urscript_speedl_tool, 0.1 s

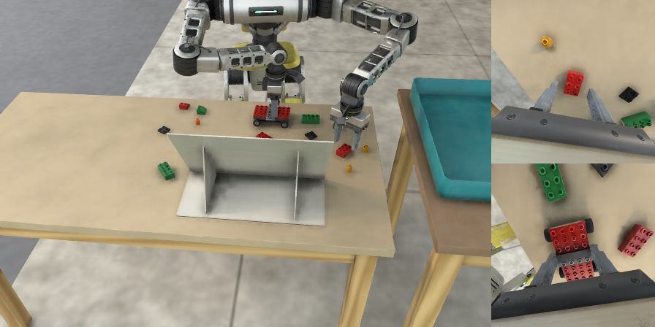R 81 893 1335, 1 100 0, -15 0 -99, 63. L 297 902 1142, -1 100 0, -74 0 68, 56. Base. Camera 948, -2 65 76, 100 3 0

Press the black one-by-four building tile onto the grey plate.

speedl(in_tool([0.000, 0.000, 0.000, 0.00, 0.00, 0.00]), a=5) # right
rq_move(132) # right
speedl(in_tool([0.000, 0.000, 0.000, 0.00, 0.00, 0.00]), a=5) # left
rq_move(126) # left
set_base([0.000, 0.000, 0.00])
